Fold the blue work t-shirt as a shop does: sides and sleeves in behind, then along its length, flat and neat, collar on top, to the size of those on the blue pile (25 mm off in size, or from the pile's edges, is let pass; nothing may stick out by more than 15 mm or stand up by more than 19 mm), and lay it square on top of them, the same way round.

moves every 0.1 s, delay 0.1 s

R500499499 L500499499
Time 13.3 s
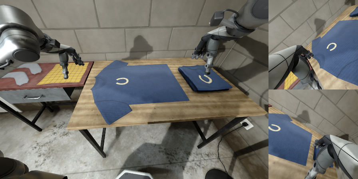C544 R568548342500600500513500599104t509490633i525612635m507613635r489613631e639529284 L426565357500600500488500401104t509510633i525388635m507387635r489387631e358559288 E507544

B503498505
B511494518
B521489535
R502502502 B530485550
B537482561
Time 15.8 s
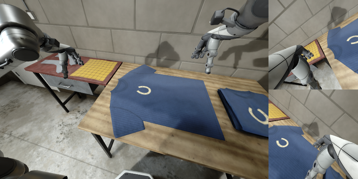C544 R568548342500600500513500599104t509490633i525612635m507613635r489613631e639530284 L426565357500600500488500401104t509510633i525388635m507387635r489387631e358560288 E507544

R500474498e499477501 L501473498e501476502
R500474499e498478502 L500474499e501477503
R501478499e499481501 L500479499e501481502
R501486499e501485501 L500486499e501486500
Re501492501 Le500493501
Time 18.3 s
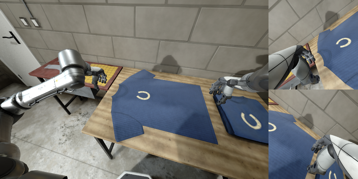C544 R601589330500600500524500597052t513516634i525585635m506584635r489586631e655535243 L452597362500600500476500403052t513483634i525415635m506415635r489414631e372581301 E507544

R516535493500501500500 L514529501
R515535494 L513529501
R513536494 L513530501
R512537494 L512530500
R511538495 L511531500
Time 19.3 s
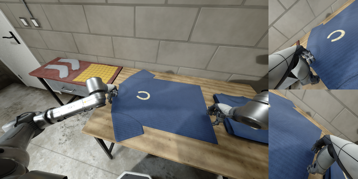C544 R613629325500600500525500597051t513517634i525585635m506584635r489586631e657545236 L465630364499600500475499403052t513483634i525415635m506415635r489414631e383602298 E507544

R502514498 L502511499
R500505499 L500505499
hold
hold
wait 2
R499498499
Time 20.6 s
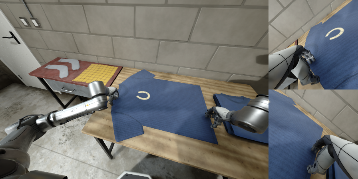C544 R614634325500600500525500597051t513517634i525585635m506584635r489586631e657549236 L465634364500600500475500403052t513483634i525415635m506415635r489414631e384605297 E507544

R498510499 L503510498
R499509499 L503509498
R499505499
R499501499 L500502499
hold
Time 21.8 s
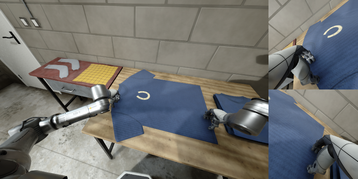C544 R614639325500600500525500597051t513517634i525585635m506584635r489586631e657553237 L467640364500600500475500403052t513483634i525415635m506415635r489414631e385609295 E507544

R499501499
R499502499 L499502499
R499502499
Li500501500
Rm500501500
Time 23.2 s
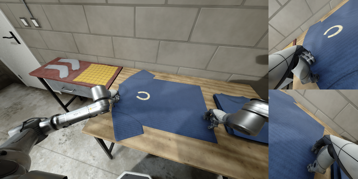C544 R614640325500600500525500597042t514521634i525580635m506579635r489578631e657554238 L467640364500600501475501403041t514478634i525421635m507421635r489422631e386609295 E507544

Rt501504500i500495500m500496500r500495500 Lt501496500i500505500m500505500r500505500
Rt501504500i500495500m500496500r500495500 Lt501496500i500505500m500505500r500505500
Rt501504500i500495500m500496500r500495500 Lt501496500i500505500m500505500r500505500
Rt501505500i500495500m500496500r500495500 Lt501495500i500505500m500505500r500505500
Ri500495500m500496500r500495500 Li500505500m500505500r500505500
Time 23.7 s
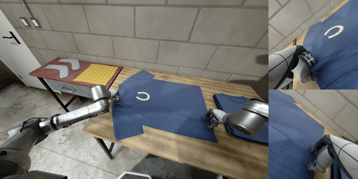C544 R614640325500600500525500597033t514524634i525574636m506574635r489570631e657554238 L467640364500600501475501403030t515473634i525427636m507428635r489430631e386609295 E507544

Rt501505500i500494500m500496500r500495500 Lt501495500i500505500m500505500r500505500
Rt501505500i500494500m500496500r500495500 Lt501495500i500506500m500505500r500505500
Rt501505500i500494500m500496501r500495500 Lt501495500i500506500m500505500r500505500
Rt501505500i500494499m500496500r500495500 Lt501495500i500506500m500505500r500505500
Rt501505500i500493499m500495500r500495500 Lt501495500i500506500m500505500r500505500
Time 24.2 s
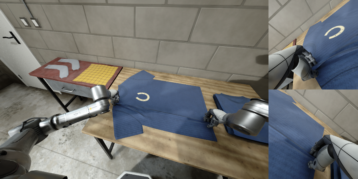C544 R614640325500600501525499597021t515530634i525567636m506567635r489562632e657553238 L467640364500600501475501403016t516467634i525434636m507435635r489438631e386609295 E507544

Rt501505500i500494500m500495500r500495500 Lt501495500i500506500m500505500r500505500
R500501499t501506500i500495500m500495500r500494500 Lt501495500i500506500m500505500r500506500
Rt501506500i500494500m500495500r500494500 Lt501495500i500507500m500506500r500506500
R499502499t501506500i500493500m500495500r500495500 Lt501494500i499507499m500506500r500505500
Rt501507500i499493499m500495500 Lt501493499i499508498m500506499
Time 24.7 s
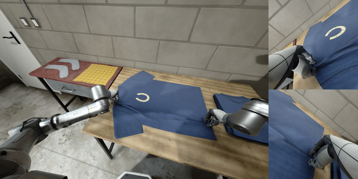C544 R614640325500600500525500597009t516535635i526560636m506560635r489554632e657553238 L467640364500600501475500403004t516462635i526442637m507442636r489446632e386609295 E507544

Rt501507500i499492498m500495500 Lt501497499m500507499
Rt501504499m500494499 Lt502480493i497512496m499507497
Rt501503499m500494499 Lt505463484i494520491m498511494
Rt502514496i498493498m500496498 L499502499t507451473i493526486m498514491
Rt504531488i496485493m499492495 L499502499t507452473
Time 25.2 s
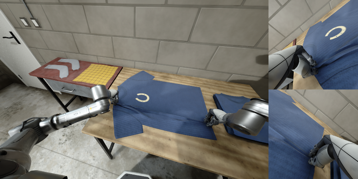C544 R614640325500600500525500597002t516536635i526555636m507555636r489552632e657553238 L467640364500600500475500403001t516462635i526445636m506444636r489447632e386609295 E507544

Rt506545477i494477488m499488492 Lt507452473i491526486
Rt507547474i493475487m499486492 Lt507453474i492527486
Rt507546474 Lt507453474
Rt506545475 Lt507453474
R500503499t506545474 Lt507453474
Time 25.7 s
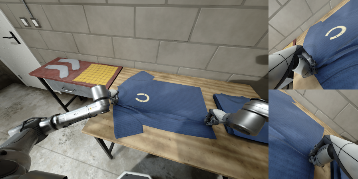C544 R614640325500600500525500597000t517541635i525555636m507556636r489552632e657553238 L467640364500600500475500403000t517461635i526446636m509443636r489447632e386609295 E507544

Rt506545474i493474486 Lt507453474
R500502499t506545474 Lt507453474
Rt506545474 Lt507453474
Rt506545474 Lt507453474
Rt506545474 Lt507453474
Rt506545474 Lt507453474
R500503499t506545474 Lt507453474
Rt506545474 Lt507453474
Rt506545474 Lt507453474
R500502499t506545474 Lt507453474
Rt506545474 Lt507453474
Rt506545474 Lt507453474
R500503499t506545474 Lt507453474
Rt506545474 Lt507453474
Rt506545474 Lt507453474
R500502499t506545474 Lt507453474
Rt506545474 Lt507453474
Rt506545474 Lt507453474
Rt506545474 Lt507453474
Rt506545474 Lt507453474
Rt506545474 Lt507453474
Rt506545474 Lt507453474
Rt506545474 Lt507453474
Rt506545474 Lt507453474
Rt506545474 Lt507453474
R500500500t506545474 L500499500500501499500t507453474
R500496500t506545474 L500496500t507453474
R501491501500501500500t506545474 L500491501t507453474
R501485502t506545474 L499485502t507453474
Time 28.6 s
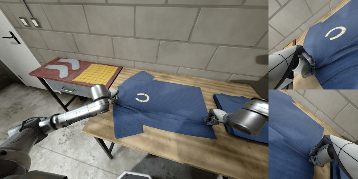C544 R614639325500600500525500597000t517542634i526555636m506556636r489552632e657553237 L467639364500600500474500403000t517461635i526446636m509443636r489448632e385608295 E507544

R501481503t506544474 L499481503t507453474
R501479503t506544474 L500479504t507453474
R502479505t506544474 L501479505t507453474
R502479506t506544475 L500479505t507453474
R502480506t506544475 L501479506t507453474
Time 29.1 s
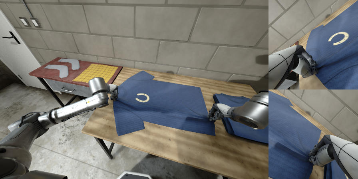C544 R615629328500600500526500597000t517542634i526555636m506556636r489552632e657547237 L467629366500600500474500403000t517461635i526446636m509443636r489448632e385604299 E507544

R502479507t506544475 L501479507t507453474
R502479508t506544475 L501480508t507453474
R502480508t506544475 L501481509t507453474
R502482508t506544475 L501482509t507453474
R502484507t506544475 L501484508t507453474
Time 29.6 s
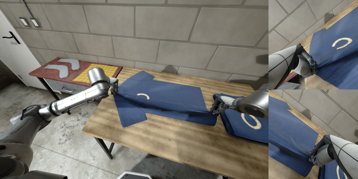C544 R616619332500600500526500597000t517542634i526555636m506556636r489552632e656543237 L468619371500600500474500403000t517461635i526446636m509443636r489448632e387599306 E507544

R501487506t506544475 L501488506t507453474
R501491504t506544475 L500491504t507453474
Rt506544475 L499495502t507453474
Rt506544475 L499498500t507453474
R499499499t506544475 Lt507453474
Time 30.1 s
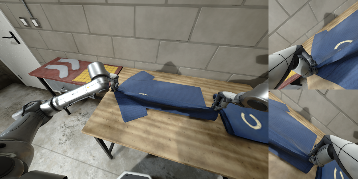C544 R617615335500600500526500597000t517542634i526555636m506556636r489552632e656542238 L469614374500600500474500403000t517461635i526446636m509443636r489448632e389596309 E507544

Rt506544475 Lt507453474
Rt506544475 Lt507453474
Rt506544475 Lt507453474
Rt506544475 Lt507453474
Rt506544475 Lt507453474
Rt506544475 Lt507453474
Rt506544475 Lt507453474
R499498499t506544475 Lt507453474
R500496501t506544475 L499496501t507453474
R501493504t506544475 L500493504t507453474
R502489507t506544475 L501489508t507453474
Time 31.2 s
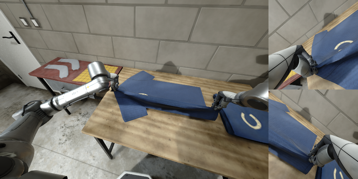C544 R617614335500600500526500597000t517542634i526555636m506556636r489552632e656542238 L469614374500600500474500403000t517461635i526446636m509443636r489448632e389596309 E507544

R503486509t506544475 L501486510t507453474
R504483512t506544475 L501484513t507453474
R504481514t506544475 L502482514t507453474
R505481515t506544475 L502482515t507453474
R505481515t506544475 L502481516t507453474
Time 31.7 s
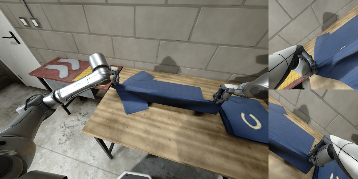C544 R620606342500600500526500597000t517542634i526555636m506556636r489552632e656542241 L470606381500600500474500403000t517461635i526446636m509443636r489448632e392591315 E507544

R504482515t506544475 L502481517t507453474
R504482516t506544475 L502482516t507453474
R504483516t506544475 L502483516t507453474
R504483516t506544475 L503483516t507453474
R505483516t506544475 L503484517t507453474
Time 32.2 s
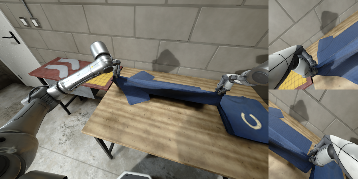C544 R622597351500600500526500597000t517542634i526555636m506556636r489552632e655543247 L472597390500600500474500403000t517461635i526446636m509443636r489448632e397585321 E507544

R505483517t506544475 L503484517500500500500t507453474
R505484517t506544475 L503484517t507453474
R504485517t506544475 L503484517t507453474
R504485517t506544475 L503485518t507453474e511485511
R505485518t506544475 L503486518t507453474
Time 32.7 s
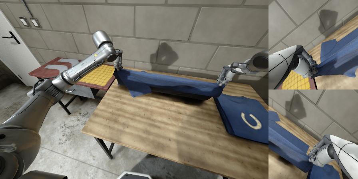C544 R625589360500600500526500597000t517542634i526555636m506556636r489552632e653545255 L474589400500600499474499403000t517461635i526446636m509443636r489448632e403578327 E507544

R505485518t506544475 L503485519t507453474
R504485518t506544475 L504485519t507453474
R505486518t506544475 L504486519t507453474
R505486519t506544475 L504487518t507453474
R504487518t506544475 L503488517t507453474
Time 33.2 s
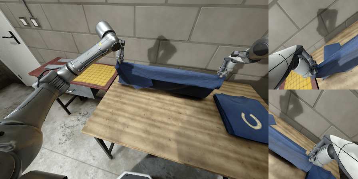C544 R628582370500600500526501597000t517542634i526555636m506556636r489552632e651546264 L477582410500600499474499403000t517461635i526446636m509443636r489448632e409571332 E507544

R503490514t506544475 L502490515t507453474
R502492510t506544475 L501492511t507453474
R502493507t506544475 L500493507t507453474
Rt506544475 Lt507453474
R499498500t506544475 Lt507453474
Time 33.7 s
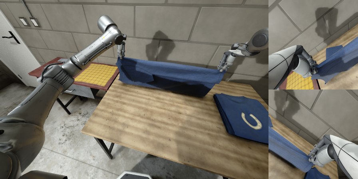C544 R630578377500600500526500597000t517542634i526555636m506556636r489552632e648545270 L479578417500600499474499403000t517461635i526446636m509443636r489448632e415566335 E507544

Rt506544475 L499499499t507453474
Rt506544475 Lt507453474
Rt506544475 Lt507453474
Rt506544475 Lt507453474
Rt506544475 Lt507453474
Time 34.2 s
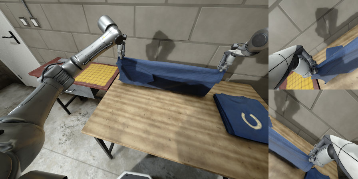C544 R630578377500600500526500597000t517542634i526555636m506556636r489552632e648545271 L479578417500600500474500403000t517461635i526446636m509443636r489448632e415566335 E507544

Rt506544475 Lt507453474
Rt506544475 Lt507453474
Rt506544475 Lt507453474
Rt506544475 Lt507453474
Rt506544475 Lt507453474
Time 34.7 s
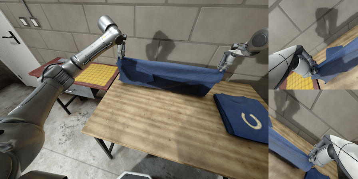C544 R630578377500600500526500597000t517542634i526555636m506556636r489552632e648545271 L479578417500600500474500403000t517461635i526446636m509443636r489448632e415566335 E507544

Rt506544475 Lt507453474
Rt506544475 Lt507453474
Rt506544475 Lt507453474
Rt506544475 L498500498t507453474
R499501498t506544475 L498502498t507453474
R498505497t506544475 L498505497t507453474
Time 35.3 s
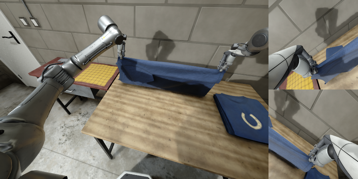C544 R630578377500600500526500597000t517542634i526555636m506556636r489552632e648545271 L479578417500600500474500403000t517461635i526446636m509443636r489448632e415566335 E507544

R498509495t506544475 L498509495t507453474
R498512493t506544475 L497513494t507453474
R498514492t506544475 L496515493t507453474
R497514491t506544475 L496515491t507453474
R497514490t506544475 L496515490t507453474
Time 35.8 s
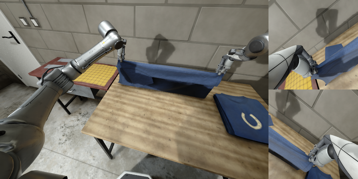C544 R629584375500600500526500597000t517542634i526555636m506556636r489552632e649547268 L478584415500600500474500403000t517461635i526446636m509443636r489448632e413570334 E507544

R497513489t506544475 L496513489t507453474
R497512488t506544475 L496513488t507453474
R496512487t506544475 L495512487t507453474
R496511486t506544475 L495512486t507453474
R496510485t506544475 L495511486t507453474
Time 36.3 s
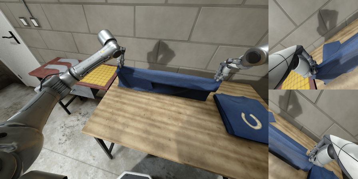C544 R628592370500600500526500597000t517542634i526555636m506556636r489552632e651549263 L477592409500600500474500403000t517461635i526446636m509443636r489448632e409576330 E507544

R495511484t506544475 L495511485t507453474
R495511485t506544475 L495511485t507453474
R496511486t506544475 L495511486t507453474
R496511486t506544475 L495512487t507453474
R496511486t506544475 L495512487t507453474
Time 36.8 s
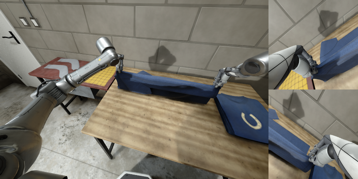C544 R626598363500600500526500597000t517542634i526555636m506556636r489552632e653549257 L475598402500600500474500403000t517461635i526446636m509443636r489448632e404582326 E507544

R496512486t506544475 L495512486t507453474
R496512486t506544475 L495512486t507453474e491507492
R496512486t506544475 L495512486t507453474
R496511486t506544475 L495512487t507453474
R496512486t506544475 L496513487t507453474
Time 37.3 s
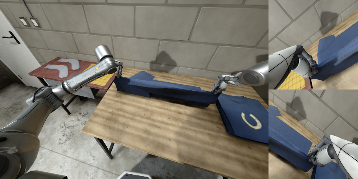C544 R624605356500600500526500597000t517542634i526555636m506556636r489552632e654549252 L473605396500600500474500403000t517461635i526446636m509443636r489448632e399587322 E507544

R496512487t506544475 L496513487t507453474
R496512487t506544475 L495512487t507453474
R496511487t506544475 L495512487t507453474
R496511487t506544475 L496512487t507453474
R496510488t506544475 L496511488t507453474
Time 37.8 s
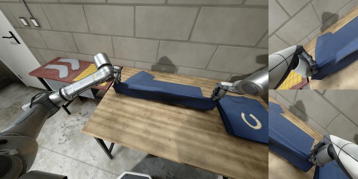C544 R623612349500600500526500597000t517542634i526555636m506556636r489552632e655549247 L471612389500600500474500403000t517461635i526446636m509443636r489448632e395592317 E507544

R497509490t506544475 L496509490t507453474
R498506493t506544475 L497507493t507453474
R499503495t506544475 L498504496t507453474
R499501497t506544475 L498501497t507453474
Rt506544475 Lt507453474
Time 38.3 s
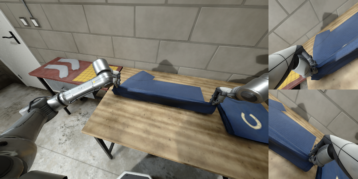C544 R622617345500600500526500597000t517542634i526555636m506556636r489552632e656549245 L470617385500600500474500403000t517461635i526446636m509443636r489448632e393595313 E507544

Rt506544475 Lt507453474
Rt506544475 Lt507453474
Rt506544475 Lt507453474
Rt506544475 Lt507453474
Rt506544475 Lt507453474
Rt506544475 Lt507453474
Rt506544475 Lt507453474
R499500497t506544475 L499500498t507453474
R498501495t506544475 L498501496t507453474
R498502493t506544475 L497503493t507453474
R497503491t506544475 L496504491t507453474
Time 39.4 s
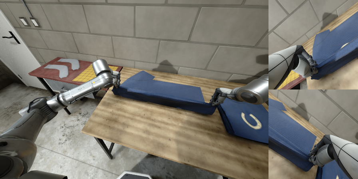C544 R621617344500600500526500597000t517542634i526555636m506556636r489552632e656549244 L470617384500600500474500403000t517461635i526446636m509443636r489448632e393595313 E507544

R497504489t506544475 L496505489t507453474
R496505488t506544475 L496506488t507453474
R496506488t506544475 L496507488t507453474
R496507488t506544475 L496507488t507453474
R497507488t506544475 L496507488t507453474
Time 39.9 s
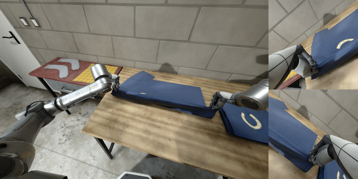C544 R620620339500600500526500597000t517542634i526555636m506556636r489552632e656548241 L469620379500600500474500403000t517461635i526446636m509443636r489448632e390598309 E507544

R497507488t506544475 L496508489t507453474
R497507489t506544475 L496507489t507453474
R497508489t506544475 L496508489t507453474
R496508489t506544475 L496508489t507453474
R496508489t506544475 L497509489t507453474
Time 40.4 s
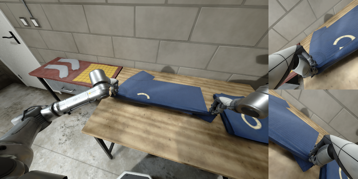C544 R618625334500600500526500597000t517542634i526555636m506556636r489552632e657547238 L467625373500600500474500403000t517461635i526446636m509443636r489448632e387601305 E507544

R496508489t506544475 L497509490t507453474
R497508489t506544475 L497509490t507453474
R497508490t506544475 L496509489t507453474
R496509489t506544475 L497509489t507453474
R496508489t506544475 L497509489t507453474
